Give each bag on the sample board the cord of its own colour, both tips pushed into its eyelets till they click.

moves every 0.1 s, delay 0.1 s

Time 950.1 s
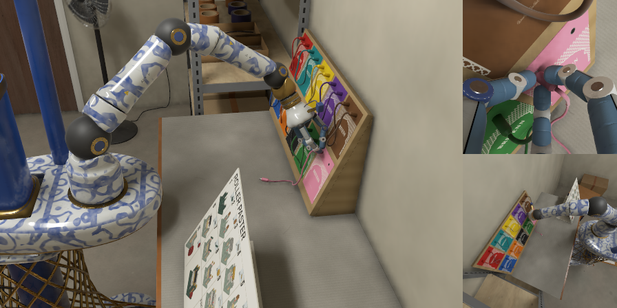C534 R564693543551579466415539464009t500487646i515505648m494506646e454605542

hold
hold
hold
hold
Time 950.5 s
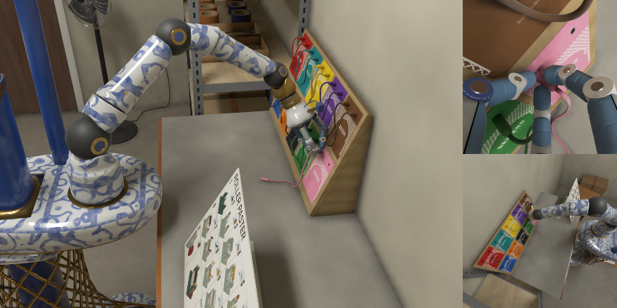C534 R564693543551579466415539464009t500487646i515505648m494506646e454605542

hold
hold
hold
hold
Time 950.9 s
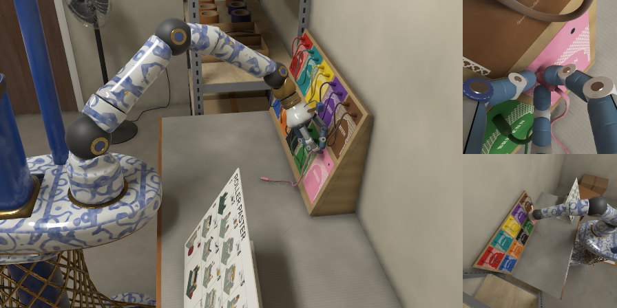C534 R564693543551579466415539464009t500487646i515505648m494506646e454605542

hold
hold
hold
hold
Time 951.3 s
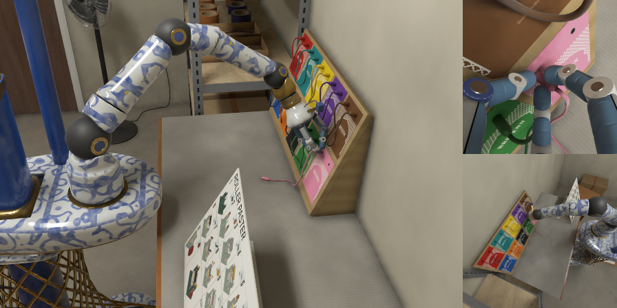C534 R564693543551579466415539464009t500487646i515505648m494506646e454605542

hold
hold
Ri489498496m510498495
Ri496499499m503499499
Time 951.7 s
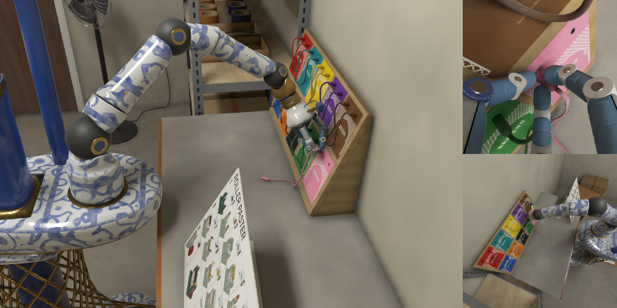C534 R564693543551579466415539464009t500487646i515505648m494506646e454605542

Ri501500500m499500500
Rt500498500i501501500m499501500
Rt500497500i501501499m499501499
Rt500496501i501502500m498501500
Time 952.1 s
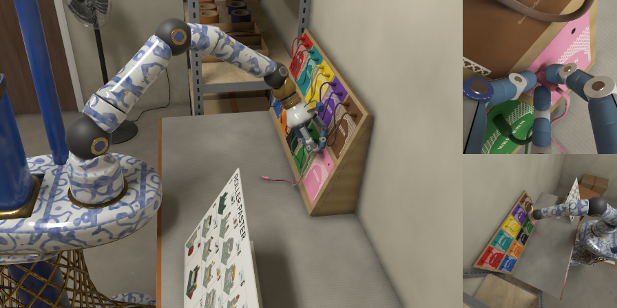C534 R564693543551579466415539464011t500488646i517505648m493507646e454605542

Rt500494501i503502500m497502500
Rt500492501m497502500
Rt500492502m498501500
Rt500491503
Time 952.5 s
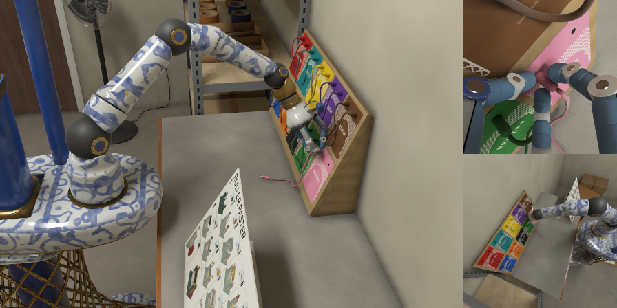C534 R564693543551579466415539464015t500486644i519507648m490509646e454605542

R499500500500499498500t500491503
R497500499503494491500t500490503
R494501497505488482500t500490504
R492504496507485477500t500490504
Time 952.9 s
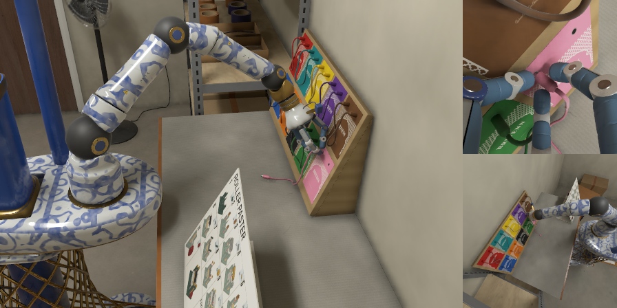C534 R564693542557577470419545462018t500484644i520507648m489509646e451603543

R491507496509483475500i499500500e487545550
R493505496508484476500e495565552
R495501495507486478500t500501500m499500500e507569538
R496501496504491486500t500506499i498501499m497501501e517549517
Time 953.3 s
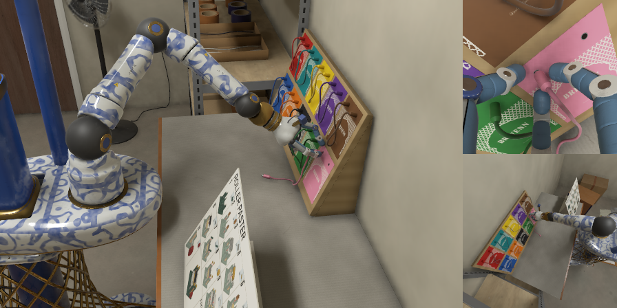C534 R562694541584554496450574454024t500475648i519507648m489509646e437615563

R497501498501497494500t500507499i497501499m496500501e521526501
Rt500505499
hold
hold
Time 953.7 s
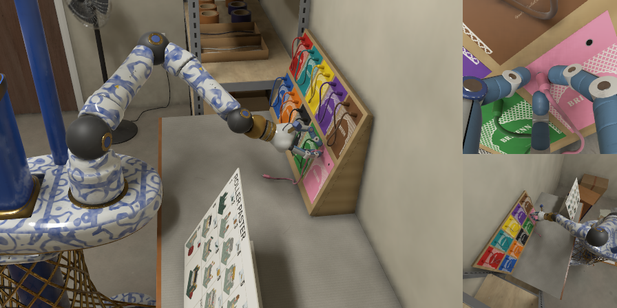C534 R562694540590543505464581454020t500482647i517508647m486509646e436624569

Ri499501500
Rm499500500
R497502500
hold
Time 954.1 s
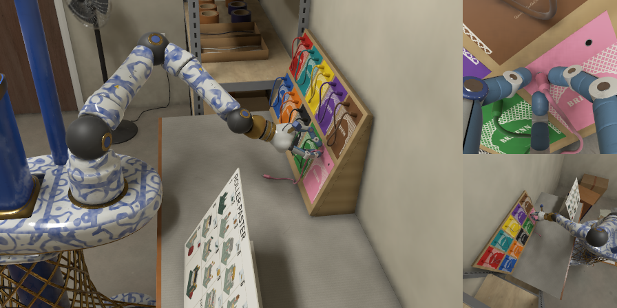C534 R562694540590543504464581454020t500482647i516509647m485509647e436625569

hold
hold
hold
hold
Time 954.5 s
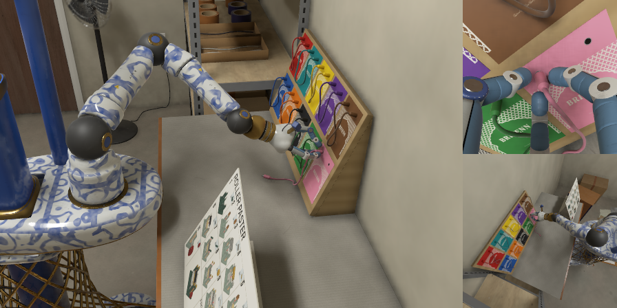C534 R562694540590543504464581454020t500482647i516509647m484509647e436625569

hold
hold
hold
hold
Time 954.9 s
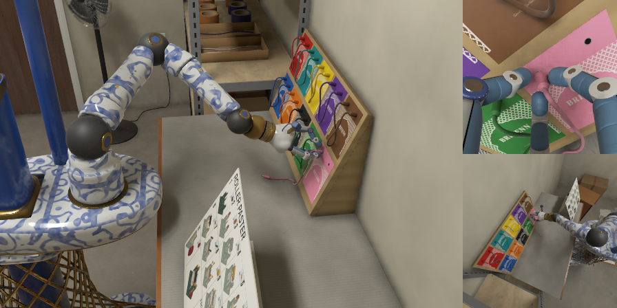C534 R562694540590543504464581454020t500482647i516509647m484509647e436625569

hold
hold
hold
hold
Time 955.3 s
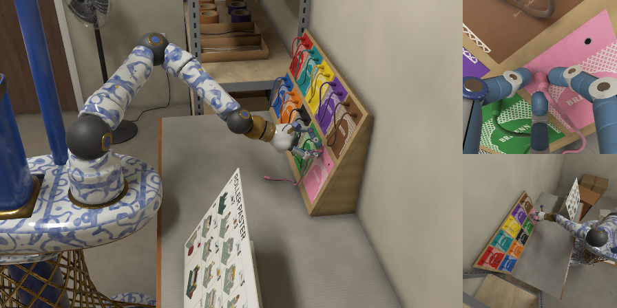C534 R562694540590543504464581454020t500482647i516509647m484509647e436625569

Rt500505500i495497500m504498500
hold
Rt500505500i495497499m504498500
Rt500501499m501499499
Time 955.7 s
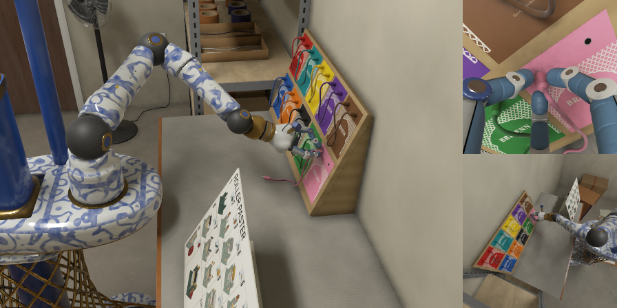C534 R562694540590543504464581454014t500486647i513508647m487508647e436625569

Rt500504498i494496496m505497497
Rt500508496i488493493m511494494
Rt500510495i485492491m514492492
hold
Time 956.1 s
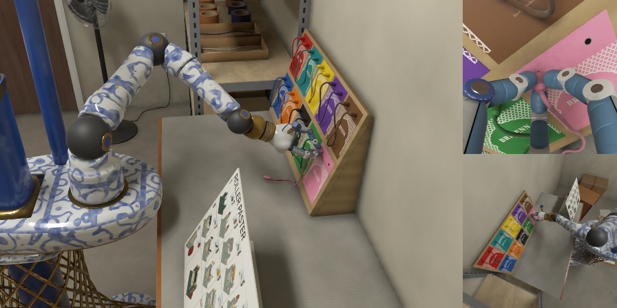C534 R562694540590543504464581454008t500489646i511506646m489506646e436625569

hold
Rm513494492
R498501500
R500501500
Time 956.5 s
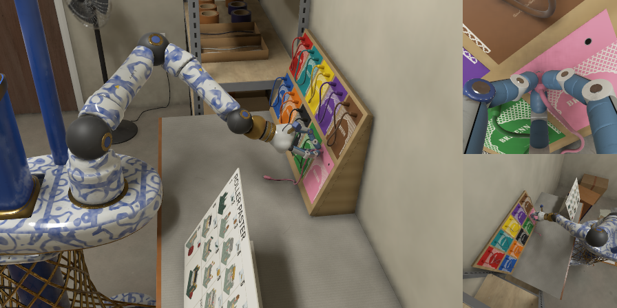C534 R562694540590543504464581454007t500489645i510505646m489505646e436625569

R501501500
R502502501
R503503501t500510494i484492490m515492491
R504503501
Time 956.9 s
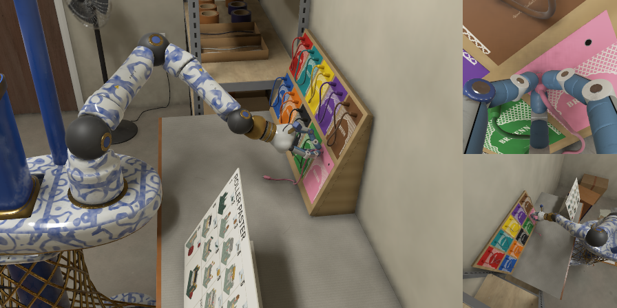C534 R562694540590543504464581454006t500490645i510505646m489505645e436625569

R505503501
R505503501
hold
hold
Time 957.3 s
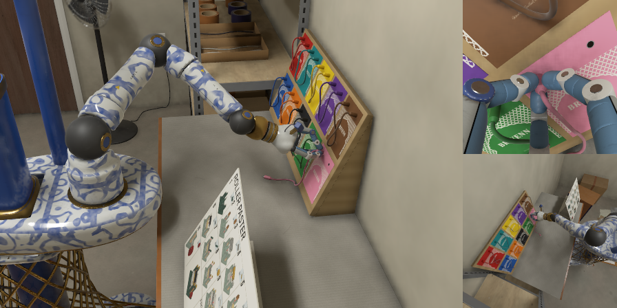C534 R564695540590543504463581454006t500490644i510505645m489505645e437626569

R498501500
R494499499500500499500
hold
Rt500510495m516494491
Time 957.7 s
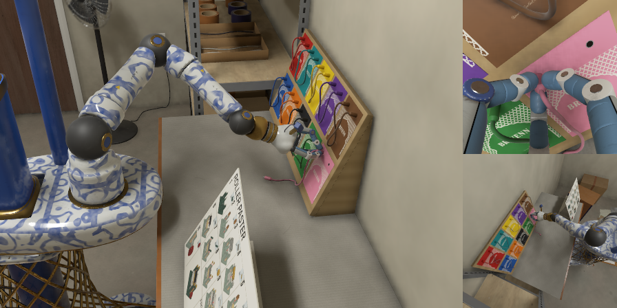C534 R563695540590543504464581454006t500489645i510505645m489505645e437626569

R495499499
hold
hold
hold
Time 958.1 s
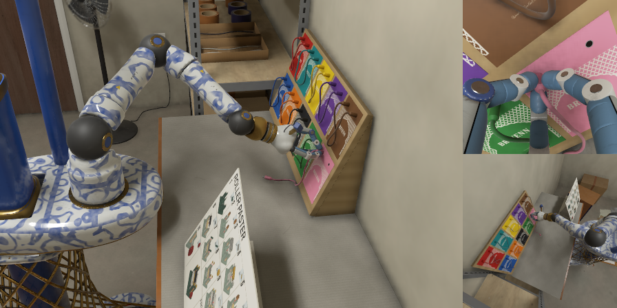C534 R563695540591542504464581454007t500489645i510505646m489505645e436626570

hold
hold
hold
hold
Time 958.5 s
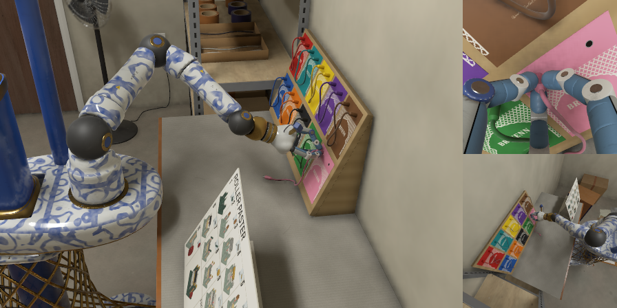C534 R563695540591542504464581454007t500489645i510505646m489505645e436626570

hold
hold
hold
hold
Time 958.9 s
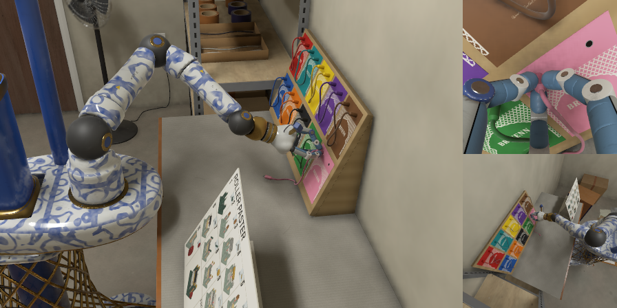C534 R563695540591542504464581454007t500489645i510505646m489505645e436626570

hold
hold
hold
hold
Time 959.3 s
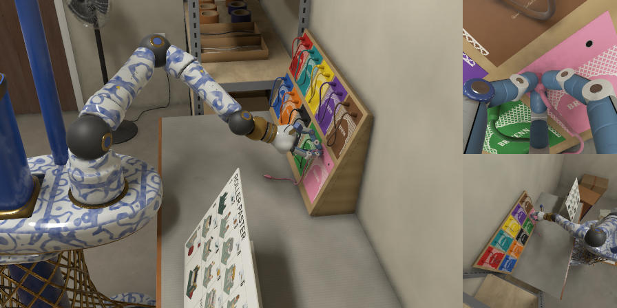C534 R563695540591542504464581454007t500489645i510505646m489505645e436626570

hold
hold
hold
hold
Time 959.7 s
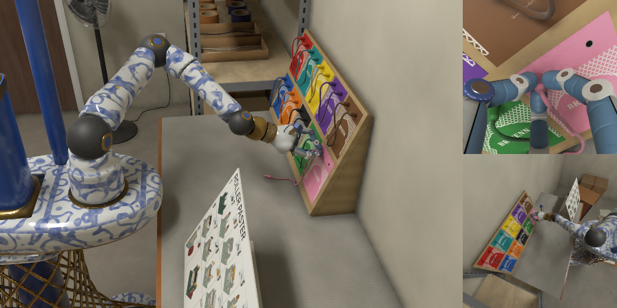C534 R563695540591542504464581454007t500489645i510505646m489505645e436626570

hold
hold
hold
hold
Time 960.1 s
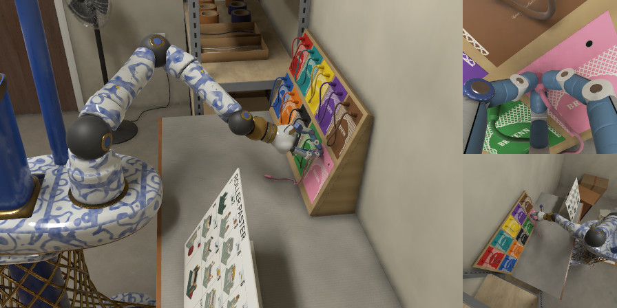C534 R563695540591542504464581454007t500489645i510505646m489505645e436626570

hold
hold
hold
hold
hold
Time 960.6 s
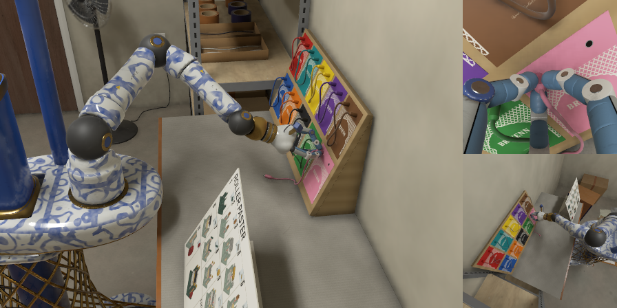C534 R563695540591542504464581454007t500489645i510505646m489505645e436626570

hold
hold
hold
hold
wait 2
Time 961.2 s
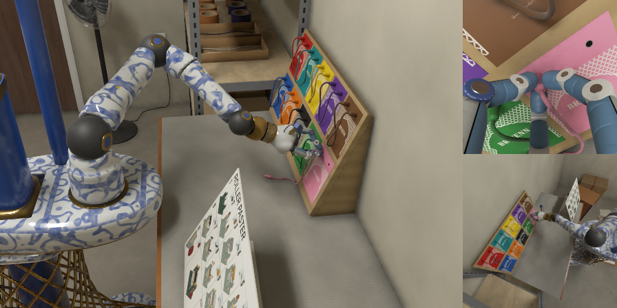C534 R563695540591542504464581454007t500489645i510505646m489505645e436626570

hold
Ri484493491m517494491
hold
hold
hold
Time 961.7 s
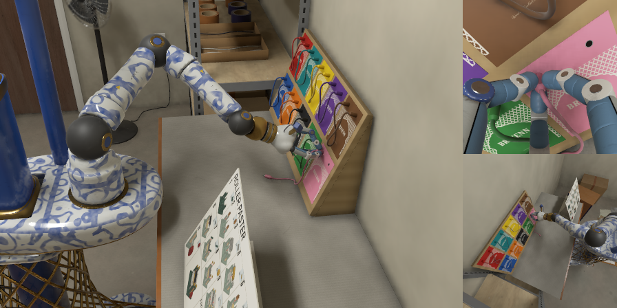C534 R563695540591542504464581454007t500489645i510505646m489505645e436626570

hold
hold
hold
hold
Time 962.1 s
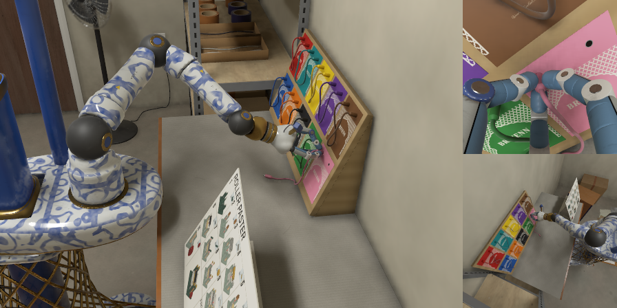C534 R563695540591542504464581454007t500489645i510505646m489505646e436626570

hold
hold
hold
hold
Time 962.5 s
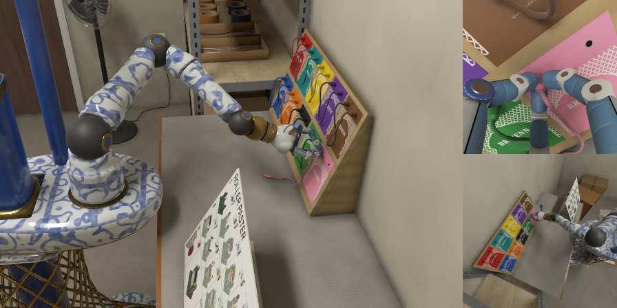C534 R563695540591542504464581454007t500489645i510505646m489505646e436626570

Ri483493490m517494490
hold
hold
hold
hold
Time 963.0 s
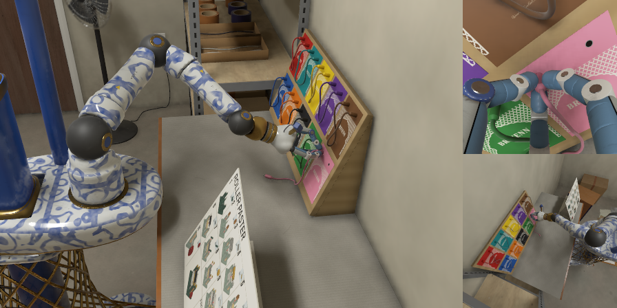C534 R563695540591542504464581454007t500490645i510505646m489505646e436626570

hold
hold
hold
hold
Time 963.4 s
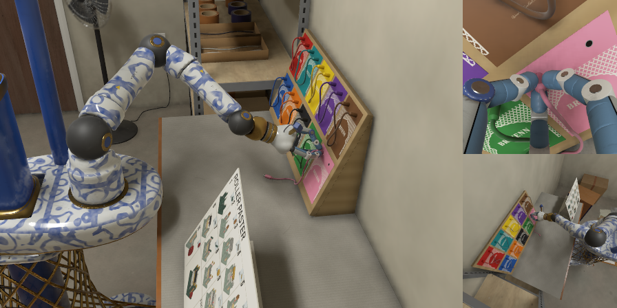C534 R563695540591542504464581454007t500490645i510505646m489505646e436626570

hold
hold
hold
hold
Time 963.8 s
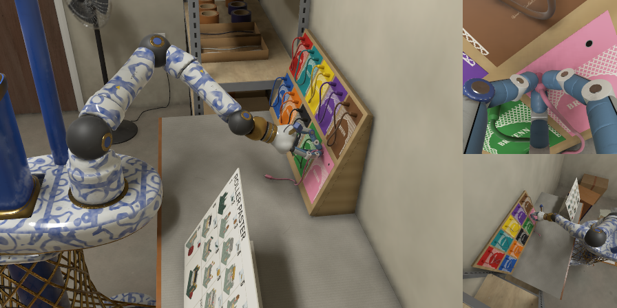C534 R563695540591542504464581454007t500490645i510505646m489505646e436626570

hold
hold
hold
hold
hold
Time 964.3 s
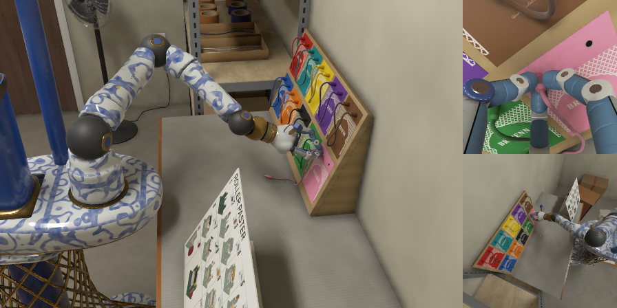C534 R563695540591542504464581454007t500490645i510505646m489505646e436626570

hold
hold
hold
hold
hold
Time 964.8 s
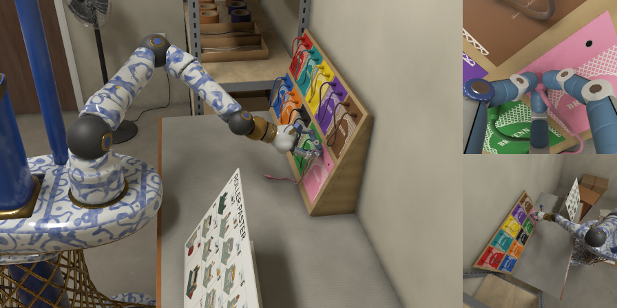C534 R563695540591542504464581454007t500490645i510505646m489505646e436626570

hold
hold
hold
hold
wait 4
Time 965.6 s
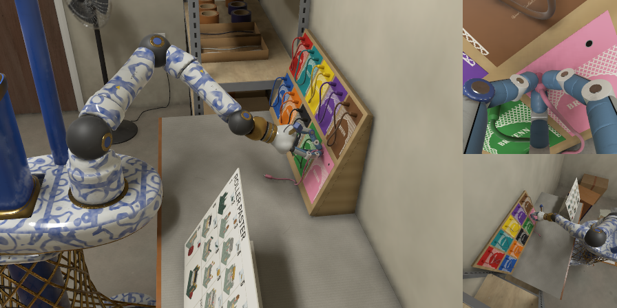C534 R563695540591542504464581454007t500490645i510505646m489506646e436626570

hold
hold
hold
hold
hold
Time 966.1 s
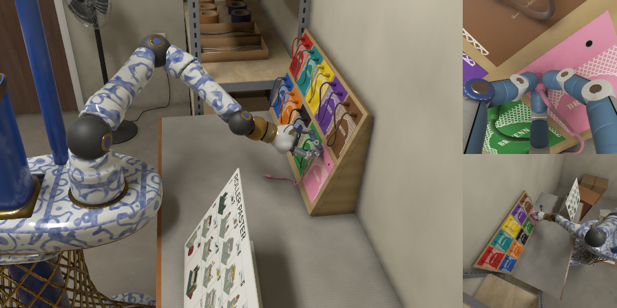C534 R563695540591542504464581454007t500490645i510505646m489506646e436626570

hold
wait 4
Rt500509495i482493489
hold
hold
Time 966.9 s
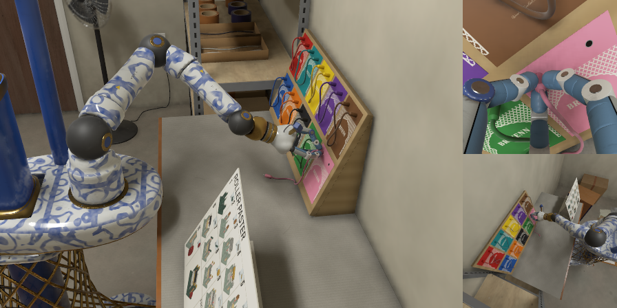C534 R563695540591542504464581454007t500489645i510505646m489506646e436626570

hold
hold
hold
hold
hold
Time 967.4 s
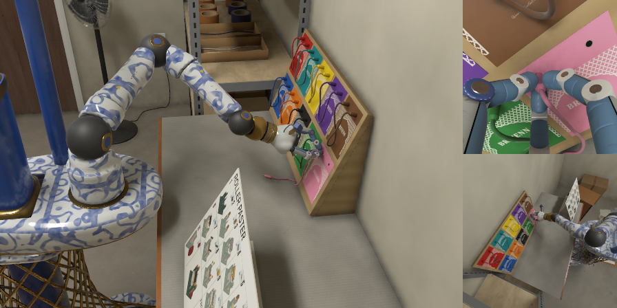C534 R563695540591542504464581454007t500489645i510506646m489506646e436626570

hold
hold
hold
hold
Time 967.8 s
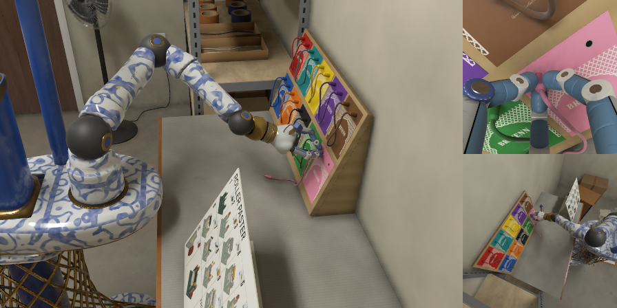C534 R563695540591542504464581454007t500489645i510506646m489506646e436626570

hold
hold
hold
hold
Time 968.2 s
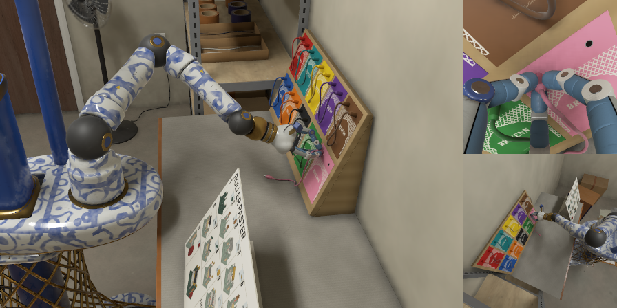C534 R563695540591542504464581454007t500489645i510506646m489505646e436626570

hold
hold
hold
hold
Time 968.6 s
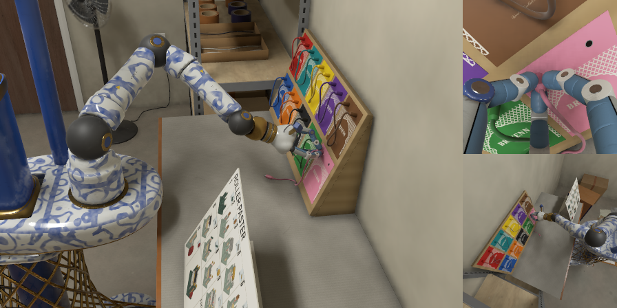C534 R563695540591542504464581454007t500489645i510506646m489505646e436626570

hold
hold
hold
hold
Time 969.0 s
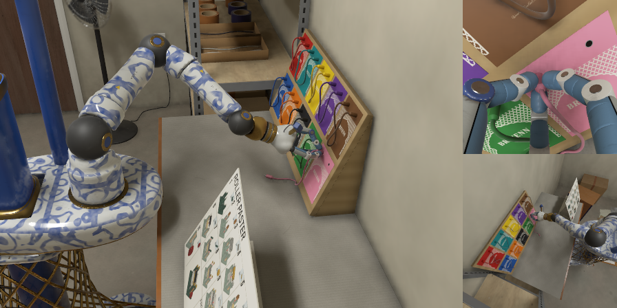C534 R563695540591542504464581454007t500489645i510506646m489505646e436626570

hold
hold
hold
hold
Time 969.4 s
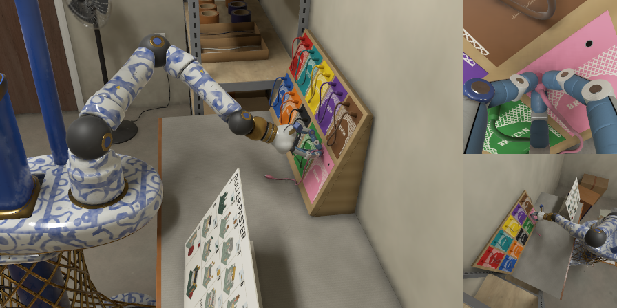C534 R563695540591542504464581454007t500489645i510506646m489505646e436626570

hold
hold
hold
hold
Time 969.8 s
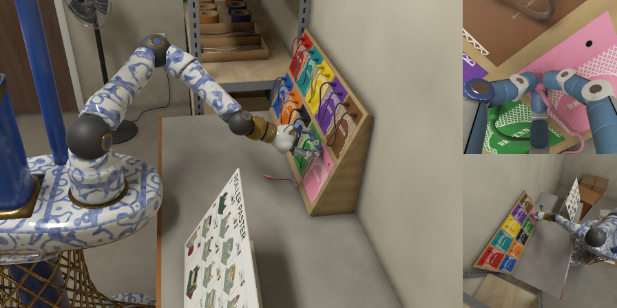C534 R563695540591542504464581454007t500489645i510506646m489505646e436626570

hold
hold
hold
hold
hold
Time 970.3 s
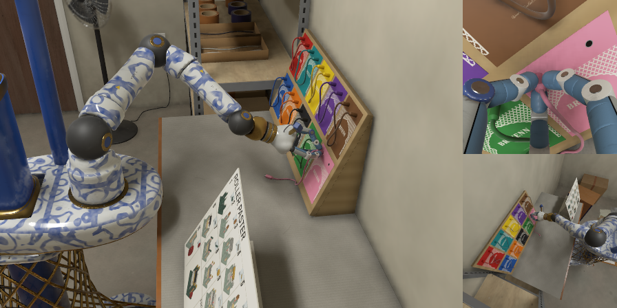C534 R563695540591542504464581454007t500489645i510506646m489505646e436626570

Rt500509496m518494490
hold
hold
hold
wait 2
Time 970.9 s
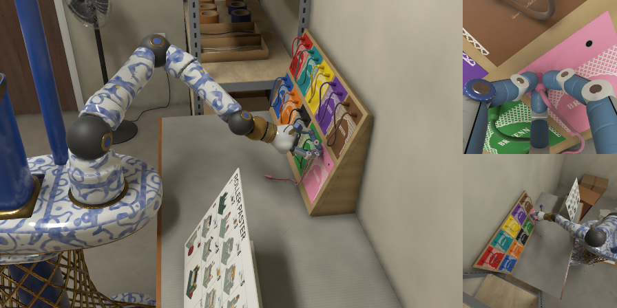C534 R563695540591542504464581454007t500490645i510506646m489506646e436626570

hold
hold
hold
hold
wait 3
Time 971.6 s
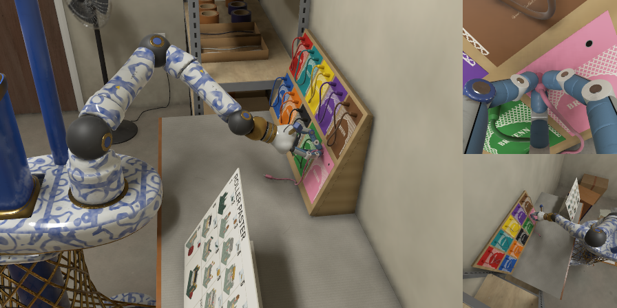C534 R563695540591542504464581454007t500490645i510506646m489506646e436626570

hold
hold
hold
hold
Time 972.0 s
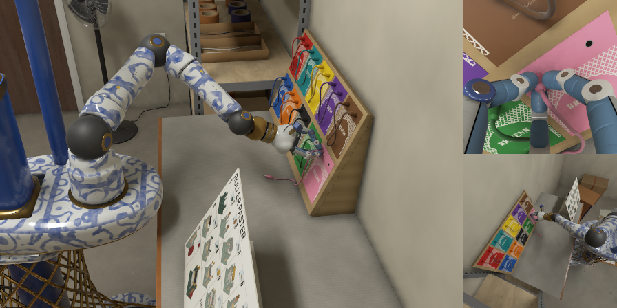C534 R563695540591542504464581454007t500490645i510506646m489506646e436626570

hold
hold
hold
hold
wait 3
